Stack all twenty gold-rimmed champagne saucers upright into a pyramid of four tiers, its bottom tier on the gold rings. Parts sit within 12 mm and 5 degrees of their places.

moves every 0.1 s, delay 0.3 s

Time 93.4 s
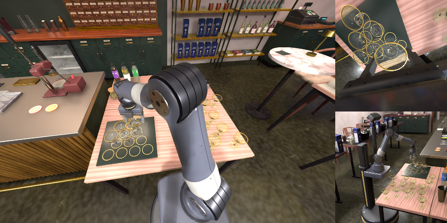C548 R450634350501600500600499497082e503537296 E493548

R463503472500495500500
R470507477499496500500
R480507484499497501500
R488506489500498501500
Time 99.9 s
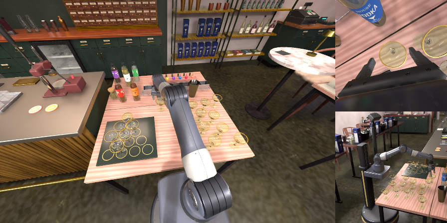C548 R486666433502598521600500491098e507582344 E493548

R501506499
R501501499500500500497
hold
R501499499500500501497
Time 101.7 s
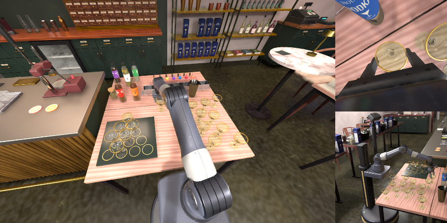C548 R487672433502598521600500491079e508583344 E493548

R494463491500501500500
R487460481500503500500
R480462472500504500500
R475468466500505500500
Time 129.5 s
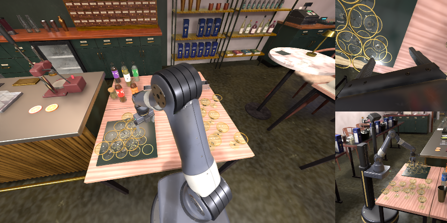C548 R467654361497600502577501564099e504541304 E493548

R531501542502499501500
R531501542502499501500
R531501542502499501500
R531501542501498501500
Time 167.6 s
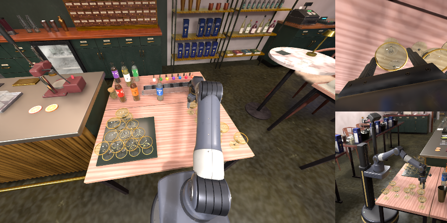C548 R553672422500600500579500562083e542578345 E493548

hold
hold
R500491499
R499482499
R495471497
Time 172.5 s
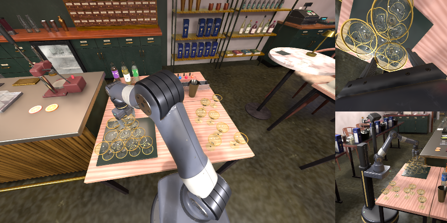C548 R441641358500600500555500584082e494545303 E493548

R501501500
hold
R501499499
hold
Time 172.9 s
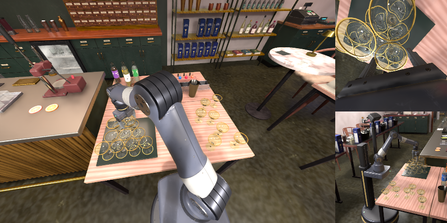C548 R441643358500600500555500584089e493545304 E493548

hold
R501492499
R502483500
R507473501
R514468504500500500504
R528472509500501500500
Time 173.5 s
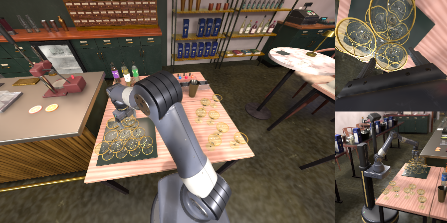C548 R441642358500600500555500584094e493545303 E493548

R541481514500502500500
R549490516500503500500
R551497516500503500500
R551502516500504500500
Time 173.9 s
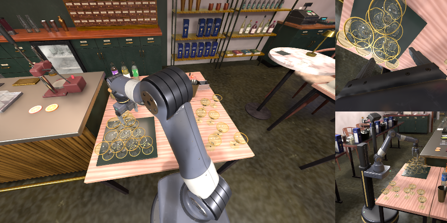C548 R447630360500600500555500583098e500541301 E493548

R552504517500504500500
R550507517500504500500
R550509517501504499500
R549512516501504499500
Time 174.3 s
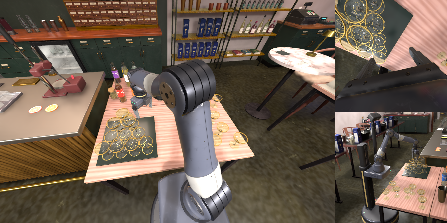C548 R468628367500600500559501581098e510537300 E493548

R550514516500503500500
R549515516500503500500
R549515516500504499500
R548515516500504499500
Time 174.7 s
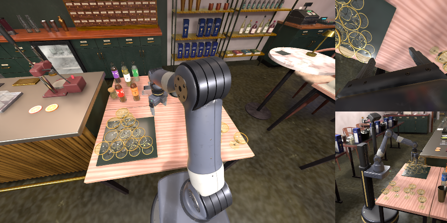C548 R490633374500600500564500577098e517536303 E493548

R548515517501504500500
R548515516501504500500
R548514515500504500500
R548514516500504499500
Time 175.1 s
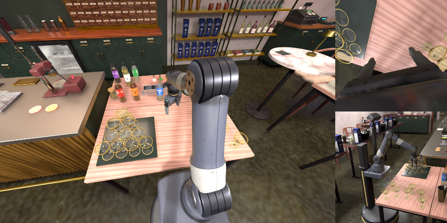C548 R511640381500600499568501573098e524538309 E493548

R548514517501504499500
R548515516501504500500
R548515515500503500500
R548517516500503499500
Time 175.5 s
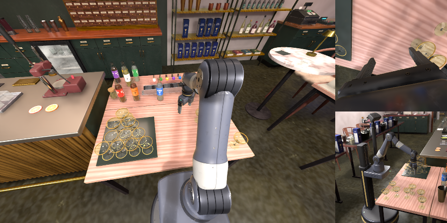C548 R533646388500600500572501569098e532543316 E493548

R545519515500504499500
R535523512501504500500
R524525508501503500500
R513521504500502500500
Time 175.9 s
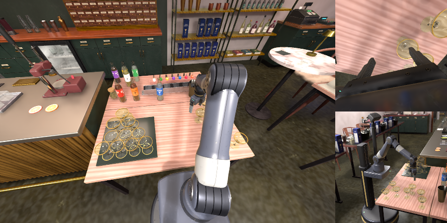C548 R554653395500600500576500565098e542549324 E493548

R507514501500502499500
R503507500
R501503499
hold
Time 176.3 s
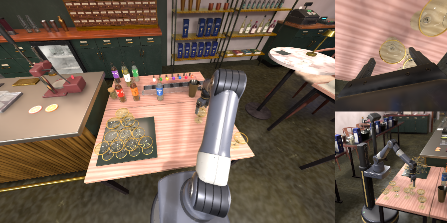C548 R565664399499600500579501562098e548557331 E493548

hold
hold
hold
hold
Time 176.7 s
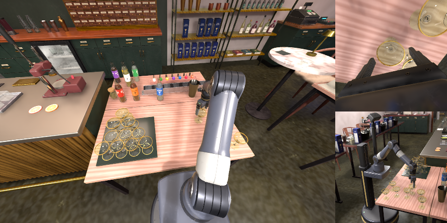C548 R566666399500600500579500561098e549559332 E493548

R498499499
hold
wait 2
R500506498
R500512497500500500497
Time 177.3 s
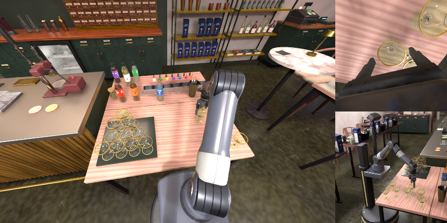C548 R566666399500600500579500561098e548558331 E493548

R501514497
R501511499501500500497
R500506499
hold
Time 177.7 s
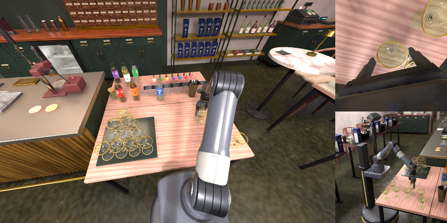C548 R566670398500600499579500561095e549560332 E493548

hold
R500499499500500500497
hold
R500499499500500500497
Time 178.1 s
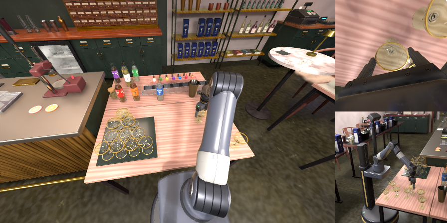C548 R566672398500600500579500561093e549561333 E493548

hold
R500499499500500500497
hold
R500499499500500500497
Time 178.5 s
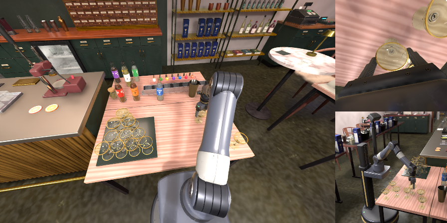C548 R566672398500600500579500561087e549561333 E493548

hold
R500499499500500500497
hold
hold
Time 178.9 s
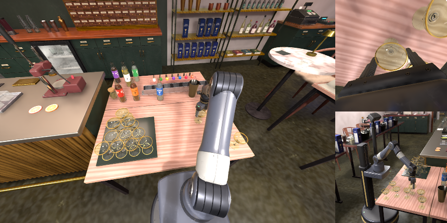C548 R566672398500600500579500561083e549561333 E493548

R500492499
R499483499
R496471497
R490463494
R478460489500501500500
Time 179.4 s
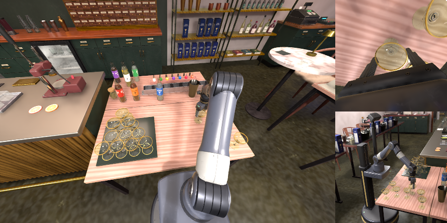C548 R566671398500600500579500561082e549560333 E493548

R467463484500502501500
R460469480500503501500
R457473478500503500500
R455475477500503500500
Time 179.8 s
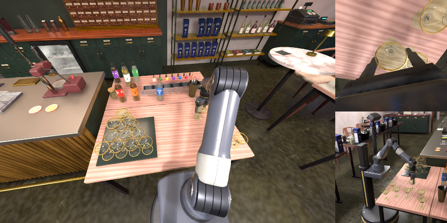C548 R560657396500600500580500560082e545552326 E493548

R455476477500503500500
R456476478499503500500
R456476478499503500500
R455475478500504501500
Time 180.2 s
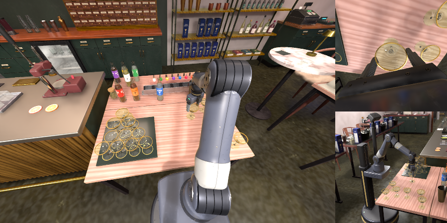C548 R542644387500600500582500557082e536542315 E493548

R455475477500504501500
R456476478500503500500
R455476478500503500500
R456476478499503501500
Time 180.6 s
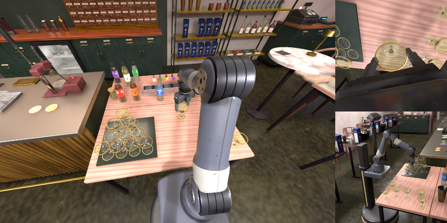C548 R522634378500600500585500552082e528535303 E493548

R456475478499503501500
R455475479500503501500
R456476479500503500500
R455477478500504500500
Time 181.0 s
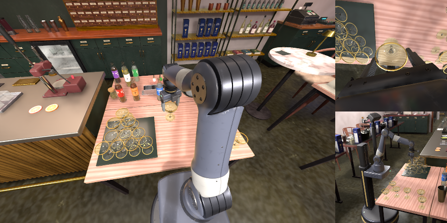C548 R502624369500600500588500548082e524532294 E493548

R455480478500504501500
R453485477500503501500
R453489477499503500500
R452494477499503500500
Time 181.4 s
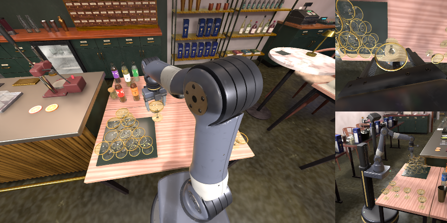C548 R482613360501600500590499543082e520530288 E493548

R451497476500503501500
R451498476500503501500
R452499476500503501500
R459504480500503501500
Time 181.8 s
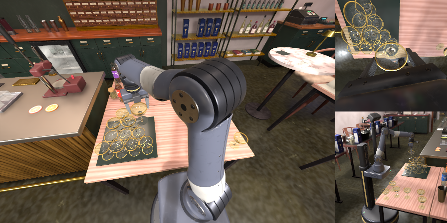C548 R460608351501600500592499539082e513531287 E493548

R467507483500503500500
R478507489500502500500
R486505493500501501500
R494502496500501501500
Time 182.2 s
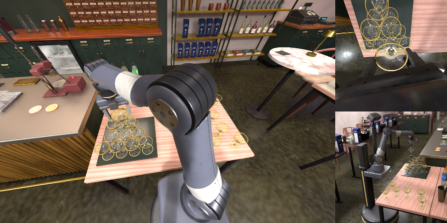C548 R439609341500600500594500534082e504534287 E493548

hold
hold
R501499500
hold
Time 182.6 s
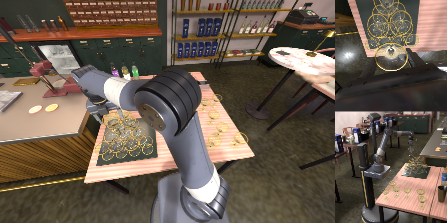C548 R432612338500600500595500532082e499536288 E493548

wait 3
R502499500
hold
R502499500
hold
hold
R501507500
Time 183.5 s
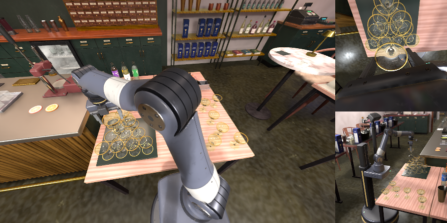C548 R432612338500600500595500532082e499536288 E493548

R501516500
R501526500
R501533500
R501543499
R502545499
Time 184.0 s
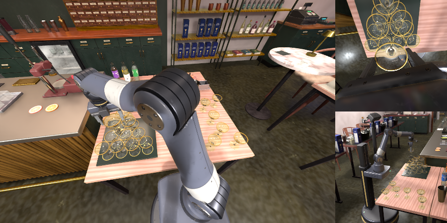C548 R432615338500600500595500532082e499536288 E493548

R502537499
R501527500
R501517500
R501509500
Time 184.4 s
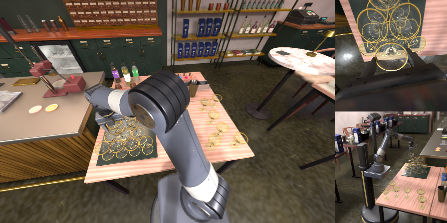C548 R432633338500600500595500532082e494539291 E493548

R502505499
R501503499500500500512
hold
hold
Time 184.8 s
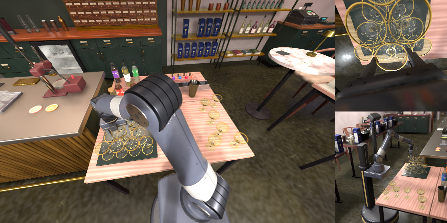C548 R432642338500600500595500532082e492541293 E493548

hold
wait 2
R501492500
R502483500
R508474500
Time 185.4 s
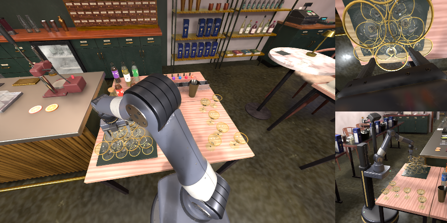C548 R432643338500600500595500532094e491542294 E493548

R516468500500501500504
R530472500500502500500
R544481501500503500500
R552491501500504500500
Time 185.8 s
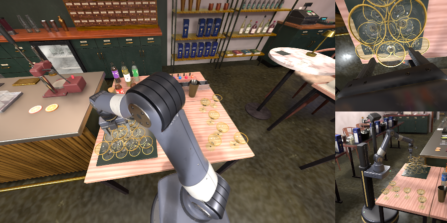C548 R433637338500600500595500532094e494540292 E493548

R553497501500505500500
R554501501500505500500
R554502501500505500500
R554504502500505499500
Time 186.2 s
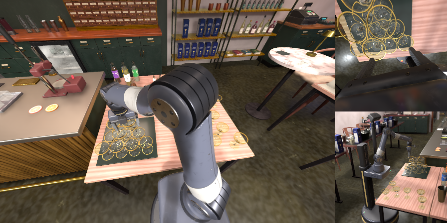C548 R450628338500600500596500527098e507533286 E493548

R553507502500505499500
R553511501500505499500
R552512501500505500500
R552513501500506500500
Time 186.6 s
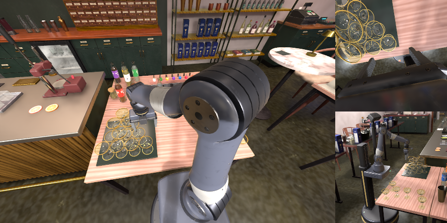C548 R473629339499600500598500520098e519528281 E493548

R552514502500506499500
R552515502500505499500
R551514502500505499500
R552514502500505499500
